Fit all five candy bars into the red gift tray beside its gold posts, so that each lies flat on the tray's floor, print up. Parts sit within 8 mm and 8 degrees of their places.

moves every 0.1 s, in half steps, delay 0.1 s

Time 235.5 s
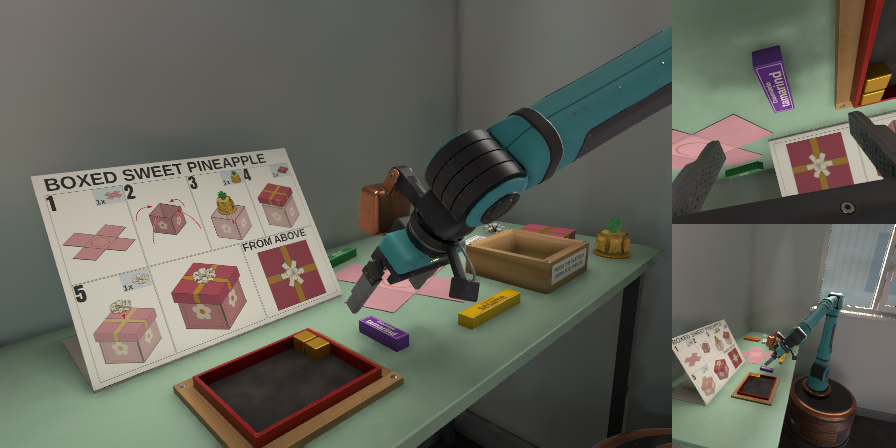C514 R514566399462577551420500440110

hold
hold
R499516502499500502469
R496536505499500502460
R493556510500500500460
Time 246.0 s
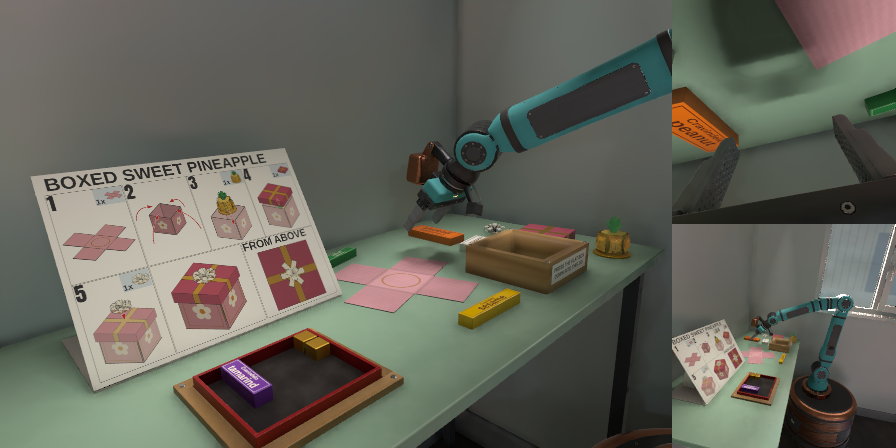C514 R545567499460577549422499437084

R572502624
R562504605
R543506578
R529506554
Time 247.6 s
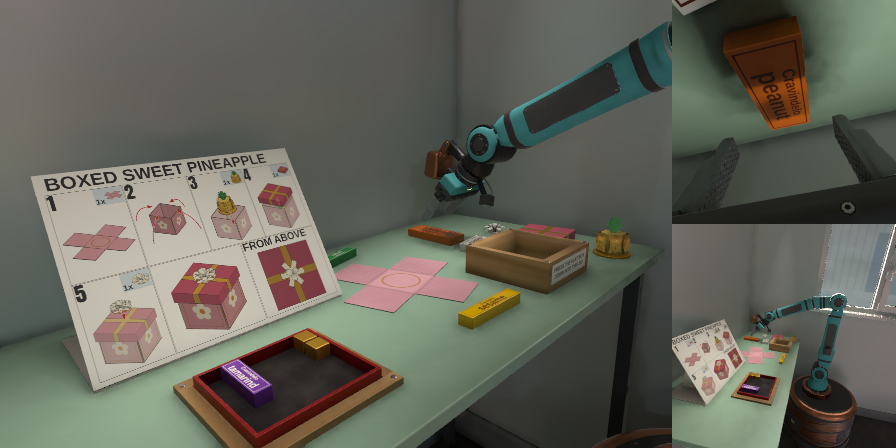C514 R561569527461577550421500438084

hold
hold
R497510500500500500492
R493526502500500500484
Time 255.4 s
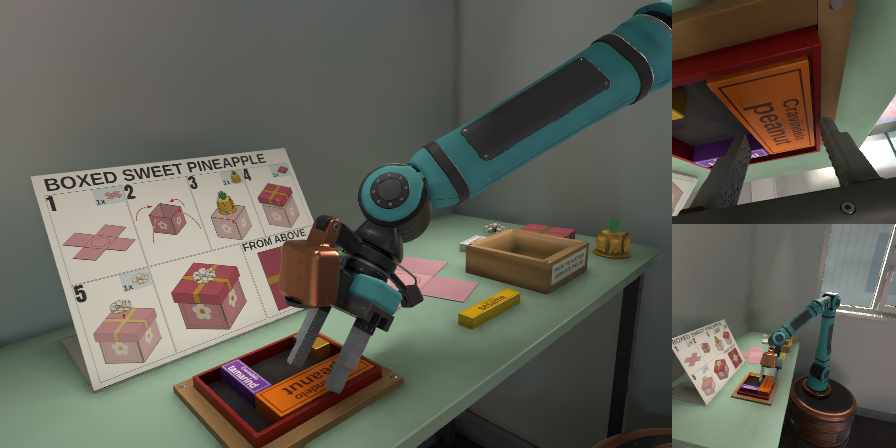C514 R489576365452577459565500424062

R538456527501500498500
R571456550503500497497
R601464573504502495500
R619472588504502495500
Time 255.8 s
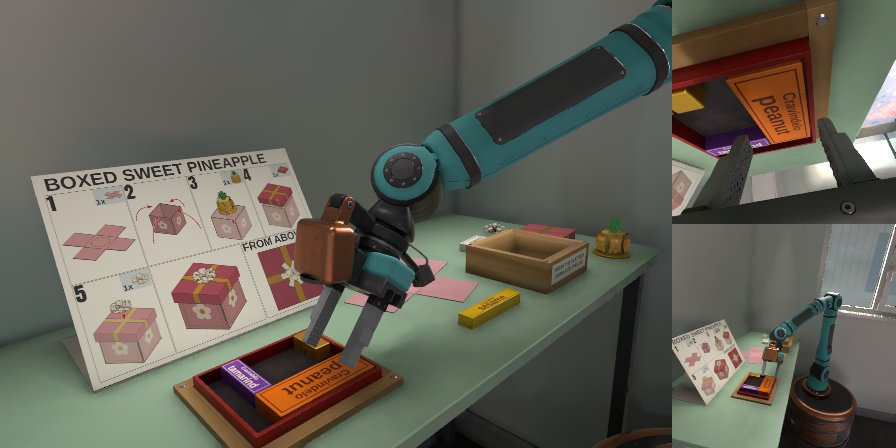C514 R496570370452578460565500424059

R628482593505502494500
R630488597505500494497
R633492596505500494500
R633494596505502494500
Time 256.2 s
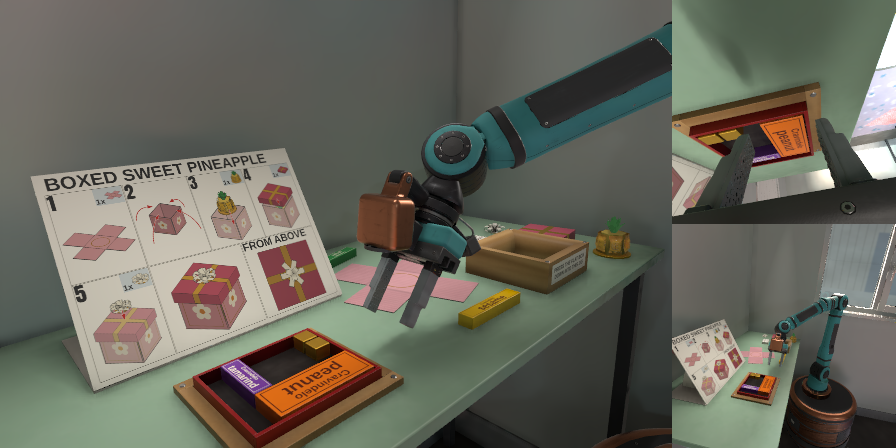C514 R516567385454580462564500423056

R635496598505502494500
R632496598505502494500
R631498596505502494500
R628500593505500494500
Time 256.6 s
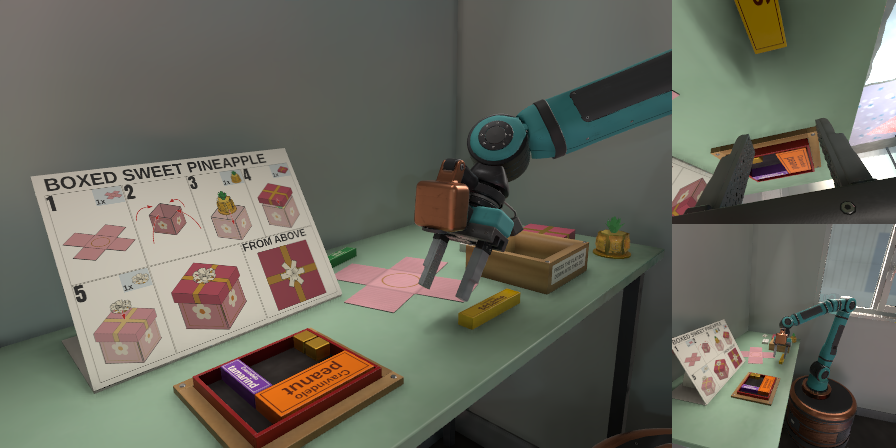C514 R537566401456582464564500423056

R615504584505500494500
R599506571505500494500
R572510551
R546512533
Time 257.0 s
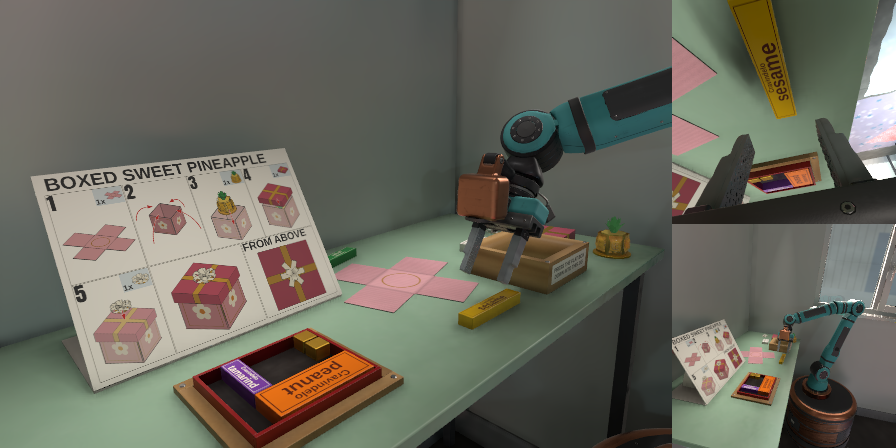C514 R556567415458584465564500423056

R524510518
hold
hold
R501500498
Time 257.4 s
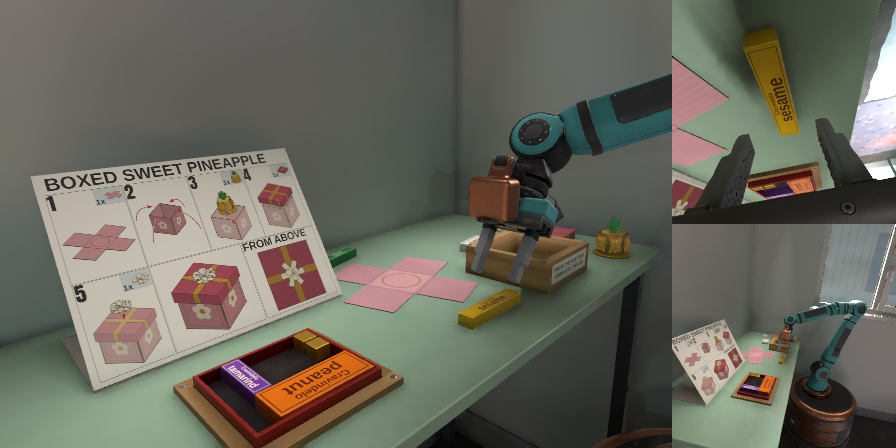C514 R560569418458584466563500423056

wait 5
R498498499
hold
hold
hold
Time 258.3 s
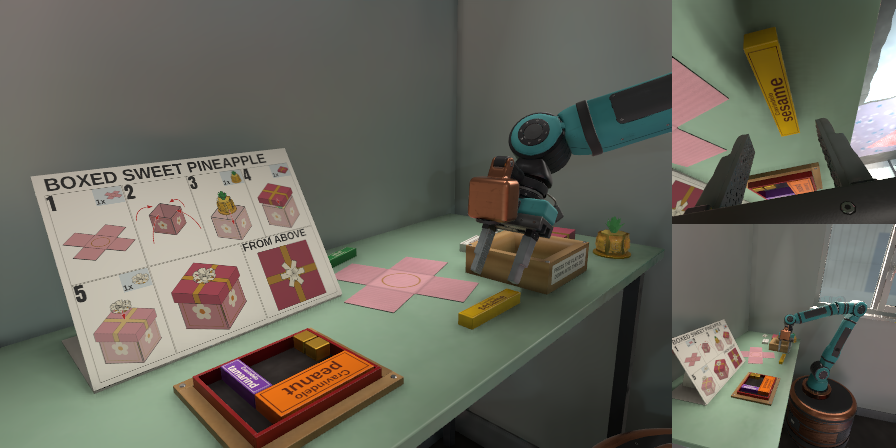C514 R560569418459585466563500423056

R498514496500500500492
R495528493500500500485
R492542491
R489546491500500500497
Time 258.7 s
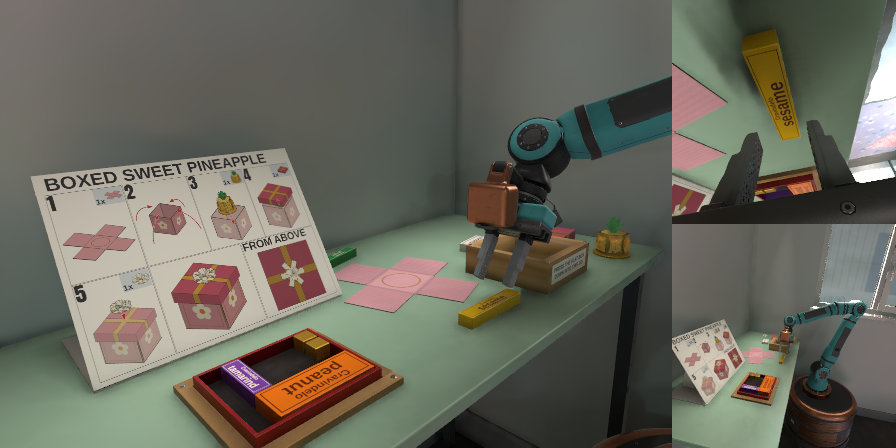C514 R559571417459585466563500423041

R489542491
R494532492
R497518495
hold
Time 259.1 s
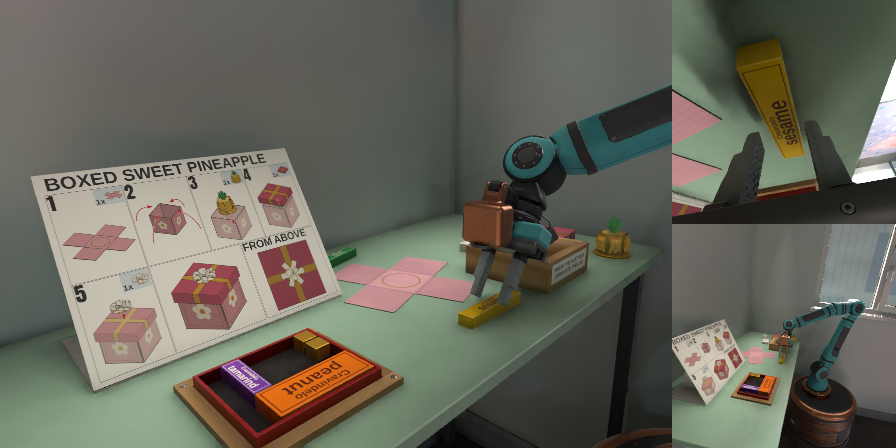C514 R557578416459585466563500423038

hold
R501498498500500500485
hold
hold
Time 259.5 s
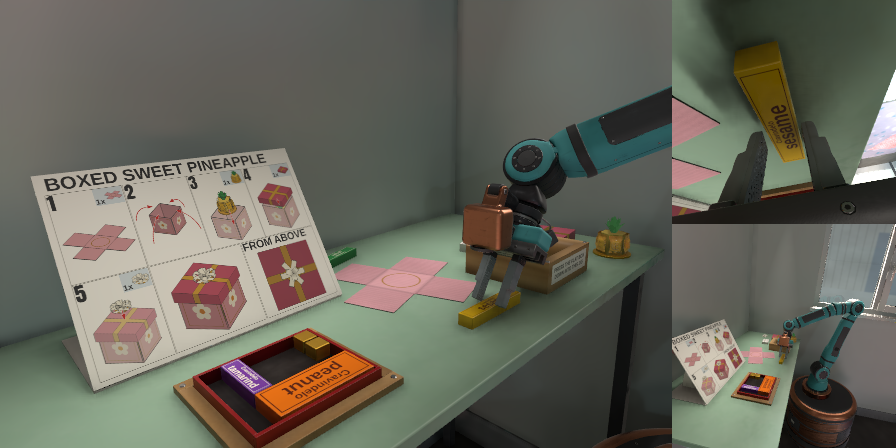C514 R557579416459585466563500423025

hold
hold
R501498498500500500496
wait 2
R501482498
R495464496500504500500
R473448483500514500500
R445442466500528500500
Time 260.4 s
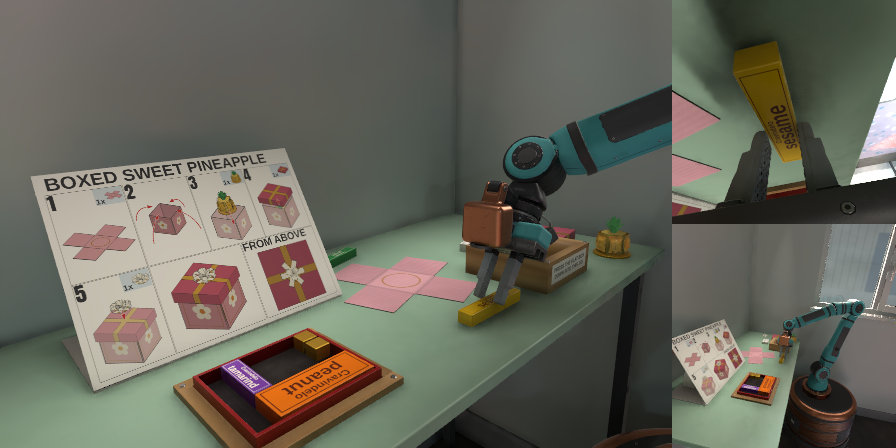C514 R557577416459585466563500422025

R415452449500542500500
R394466439502552501500
R383480431501556503500
R380486428500558504500
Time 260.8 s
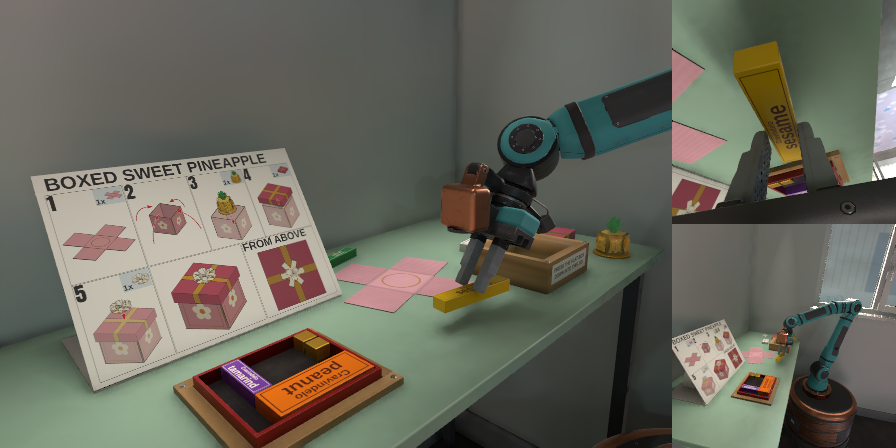C514 R546569410454585476546500411025

R383490429498558504500
R385490428499556504500
R387492430500556502500
R385492430500556502500
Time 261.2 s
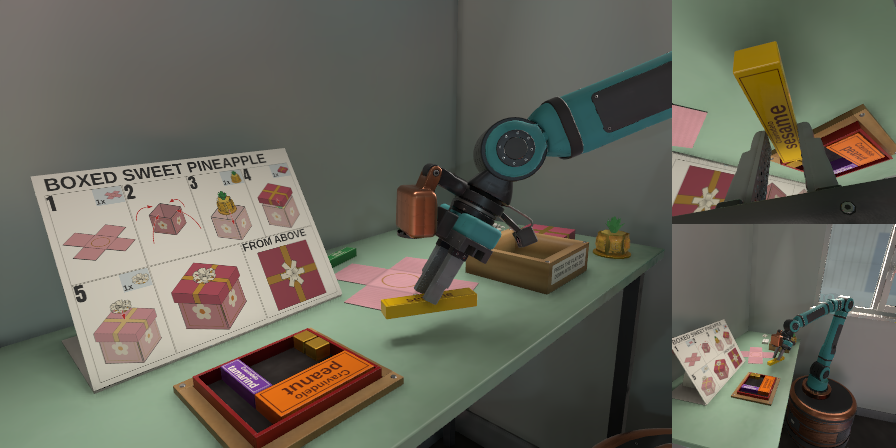C514 R526568399448585492515500401025

R385494429500556502500
R382496427500560502500
R379496424500562502500
R375496422498564502500
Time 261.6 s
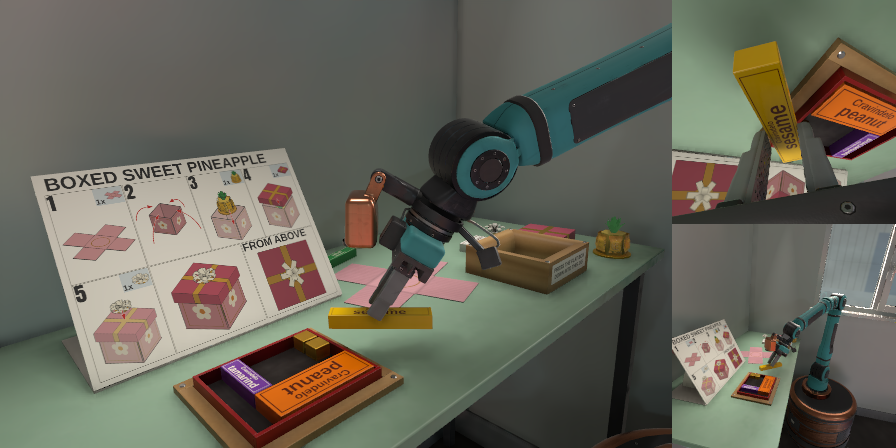C514 R507567387449585509483500401025

R374496422499564504500
R374498422499564503500
R377500423501562502500
R390502428501554502500
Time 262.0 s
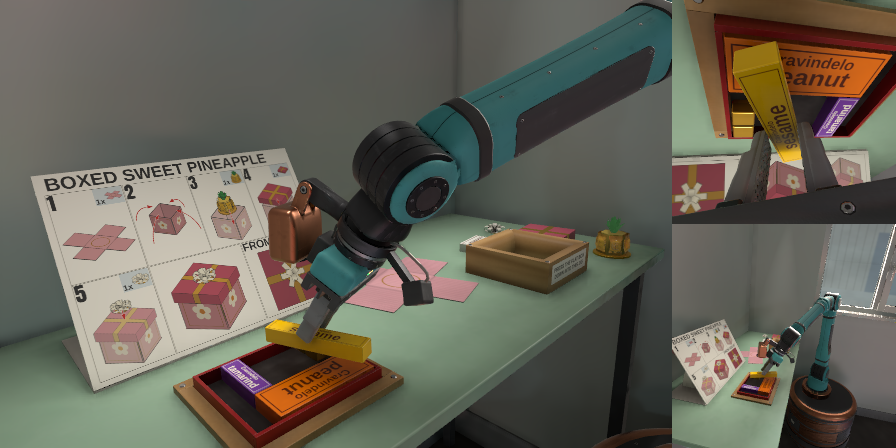C514 R486567374454585527449500414025

R406506437501546502500
R433508455501532502500
R455510471500522503500
R477508484
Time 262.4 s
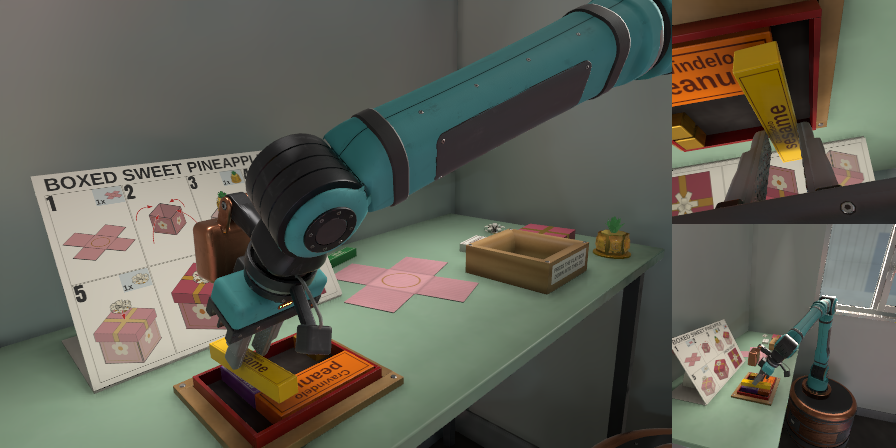C514 R469568364464585539427500431025

hold
R498498496500502500500
R501498498
hold
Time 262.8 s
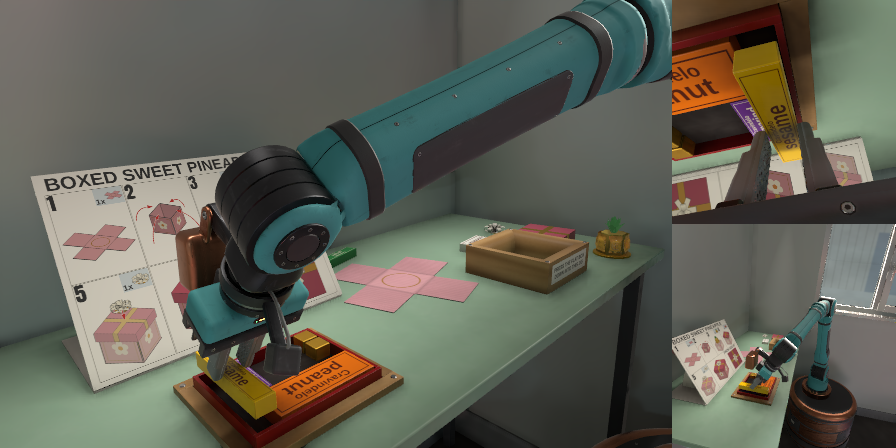C514 R466570362465584540424499435025

hold
R503496500
hold
R504494501
hold
R504494501
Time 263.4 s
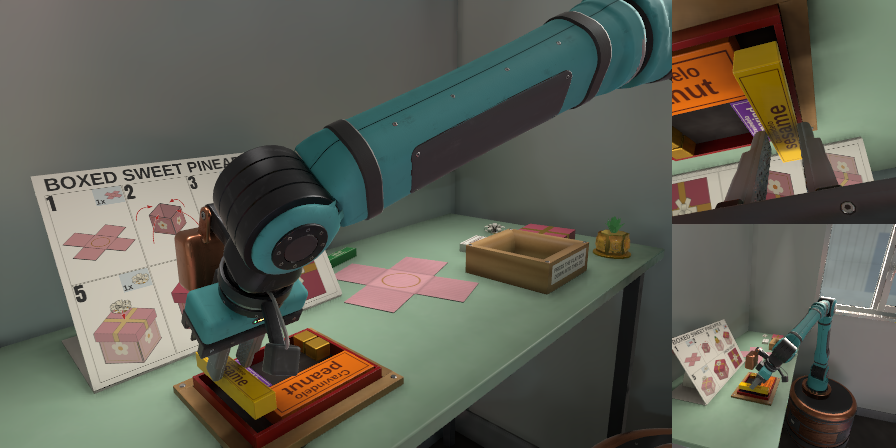C514 R466570362465585541424500435025

hold
hold
R503502500
R503508500
R503514500
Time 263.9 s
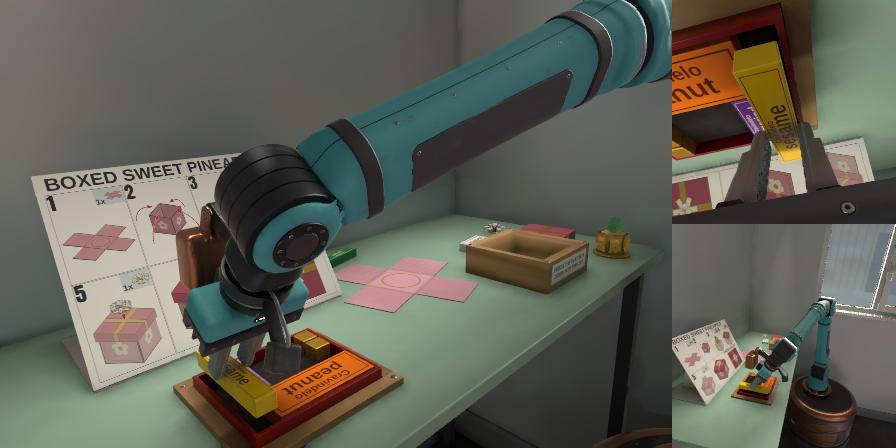C514 R466570362465585541424500435025

R503518500
R503520500
R503522500
R503518500
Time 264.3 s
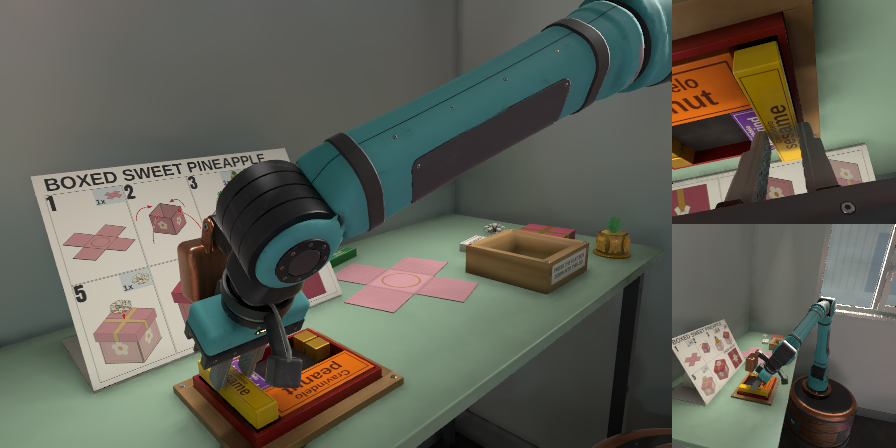C514 R466573362465585541424500435025

R503512500
R503506500
hold
hold
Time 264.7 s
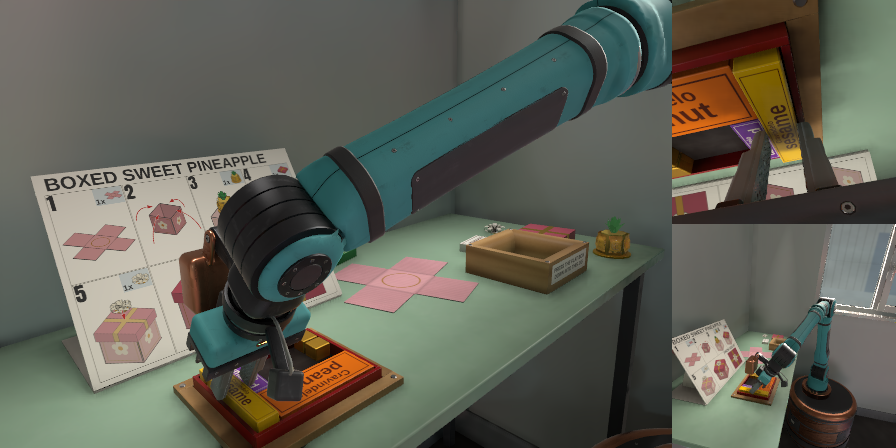C514 R467576362465585541424500435025

hold
R503496500500500500510
R503496500500500500509
hold
hold
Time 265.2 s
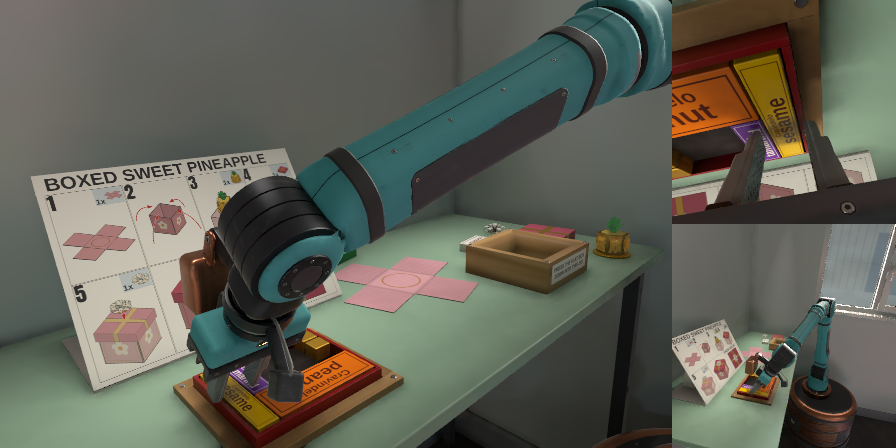C514 R467576362465585541424500435035

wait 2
R503482503
R509466508500500500519
R530448533
R555442562500498500528
